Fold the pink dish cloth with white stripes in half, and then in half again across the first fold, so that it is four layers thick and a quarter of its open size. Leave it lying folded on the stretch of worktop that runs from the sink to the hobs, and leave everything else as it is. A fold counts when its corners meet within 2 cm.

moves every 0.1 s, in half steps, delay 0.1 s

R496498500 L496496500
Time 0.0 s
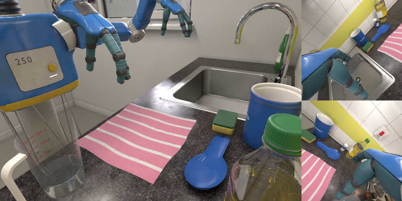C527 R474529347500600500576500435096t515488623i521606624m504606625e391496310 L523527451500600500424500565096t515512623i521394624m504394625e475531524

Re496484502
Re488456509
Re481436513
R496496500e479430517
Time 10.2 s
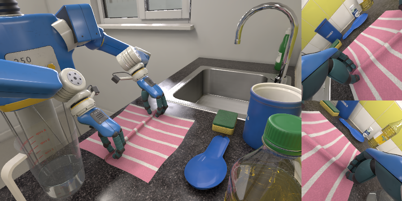C527 R466592354501600500585499447005t517541621i521559623m504562623e395507310 L497591403500600500415500553020t515472625i521437625m504437625e482562498

Lt500495500i500505500m500505500
Rt500502500i500497500 Lt500494500i500505500m500505500
Rt500503500m500499501 Lt500494500i500505500m500505500
Lt500493500i500505500m500505500
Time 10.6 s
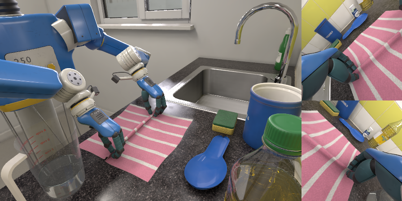C527 R466592354501600500585499447001t517542620i521557623m504560623e395507310 L497591403500600500415500553010t515468625i521443626m504443625e482562498

Rt500505499i500496499m500498500 Lt500492499i500506500m500505500
Ri500495499m500498500 Lt501491499i500506500m500505500
Rm500498500 Lt501492499i500507498m500505499
Rt500506498m500498500 Lt501496499i500503499m500501500
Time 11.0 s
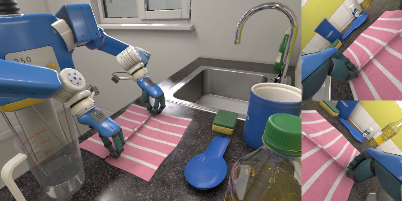C527 R466592354501600500585499447000t517543621i521557624m504558623e395507310 L497591403500600500415500553000t514463625i521449626m504449626e482562498

Ri499494498m500498500 Lt501490497i499507498m500503499
Lt502484494i499510496m500505497
Lt502479493i499513495m500506497
Rt500507498 L500510500t502480493
hold
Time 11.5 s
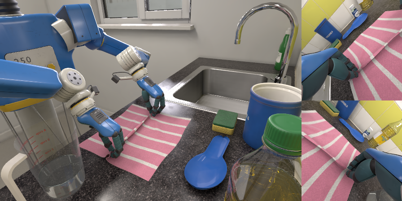C527 R466592354501600500585499447000t516543621i521557624m504556624e395507310 L497591403500600500415500553000t515462625i522449626m504450625e482562498

R500506498i500493498m500498500 L502510498t502480493m501504498
hold
R502506498m500498499 L502510498
R502506498t500508497m500498499 L502510498
hold
R502506498 L502510498
L502510498
R502506496
L502510498
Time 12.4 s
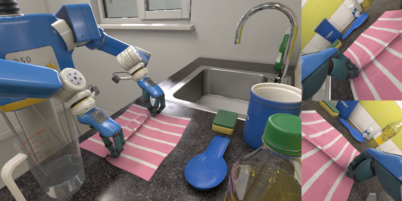C527 R467591354501600500585499447000t516543622i521556624m504555624e395507310 L498591403500600500415500553000t516462625i524450626m505452625e482562498

hold
Ri499493498
hold
R500506498
R500498498502500504500t500507498 L502502500502500502500t501481493
R500482498504500508500i500494498m500499500 L500486498504500508500t501482494i496511495
R498454500509500514500t500506498i500494498 L496458500507500512500t501483494
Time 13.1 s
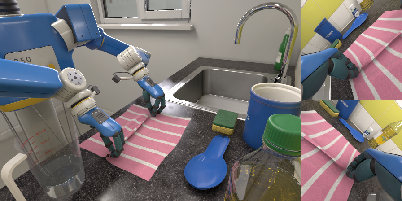C527 R467591354501600500585499447000t516542622i520556624m504555624e395507310 L498591403500600500415499553000t516462625i524450626m505452625e482562498

R492422508509500516500 L488422503509500514500m500503499
R479400515511500516500i500494498 L476400511511500516500t502484495i498510496e545448468
R467394521511500516500t500505498 L467392515511500516500e553414478
R461396524511500518500 L459396522511500518500e552386492
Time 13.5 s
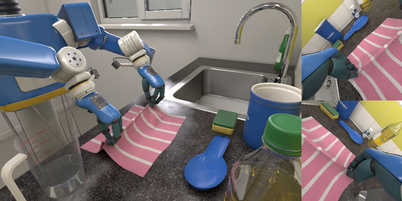C527 R465578355491599506584511447000t516543622i521556625m504555624e393498310 L496578404490599506416488553000t514462625i521450625m504452625e487557493

R455402528511500518500 L453402526511500518500e542372502
R453412530511500518500 L451412528513500517500e530376507
R451424530511500518500 L451422528511500518500e518388511
R455438526511500518500 L455436526511500516500t502485495e508402510
